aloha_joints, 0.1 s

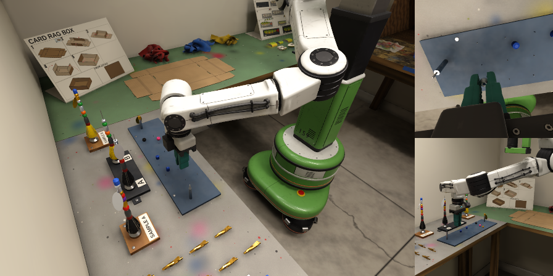R joints -59 74 100 86 -75 -79 -29, 812 103 909, 0 0 -100, -1 -100 0, 11. Torso joints 508. Base. Camera 1029 573 1447, -42 -63 -65, -84 55 0
[-1.029, 1.300, 1.741, 1.497, -1.305, -1.386, -0.508, 0.12, 0.508, 0.000, 0.000, 0.000]

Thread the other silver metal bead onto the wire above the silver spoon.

[-0.957, 1.364, 1.677, 1.452, -1.375, -1.443, -0.511, 0.00, 0.507, 0.000, 0.000, 0.000]
